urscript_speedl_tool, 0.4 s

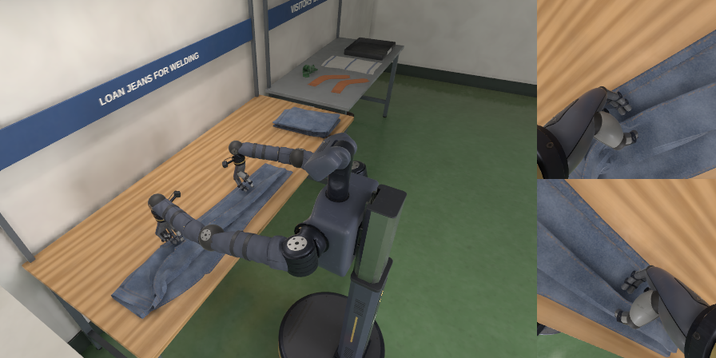R -152 1128 1321, 60 71 -38, -60 71 38, 40, tips 15 20 124, 23 75 125, 6 74 125, -10 40 66, -21 39 59. L -445 1130 984, 52 79 -33, 67 -62 -42, 40, tips 15 -19 124, 23 -74 125, 6 -74 125, -10 -40 66, -21 -39 60. Base. Camera 1184, -3 63 77, 100 4 0

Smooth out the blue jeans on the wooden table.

speedl(in_tool([-0.001, 0.006, 0.007, 0.00, 0.00, 0.00]), a=5) # right
rq_move(150) # right
set_thumb([0.000, 0.000, 0.000]) # right
set_index([0.000, 0.000, 0.000]) # right
set_middle([0.000, 0.000, 0.000]) # right
set_ring([0.000, 0.000, 0.000]) # right
set_little([0.000, 0.000, 0.000]) # right
speedl(in_tool([0.001, -0.004, 0.007, 0.00, 0.00, 0.00]), a=5) # left
rq_move(149) # left
set_thumb([0.000, 0.000, 0.000]) # left
set_index([0.000, 0.000, 0.000]) # left
set_middle([0.000, 0.000, 0.000]) # left
set_ring([0.000, 0.000, 0.000]) # left
set_little([0.000, 0.000, 0.000]) # left
set_base([0.000, 0.000, 0.000])
